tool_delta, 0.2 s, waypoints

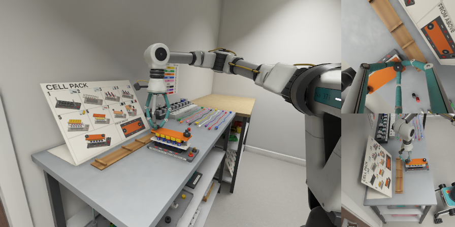R -51 232 623, 1 100 0, 12 0 99, 24, tips 0 -18 199, 17 8 199, -15 11 200. Base. Camera 325, 1 27 96, 100 -5 0

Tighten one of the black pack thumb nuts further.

R500500499500500570485t500510497i487497496m510488495 B500500500
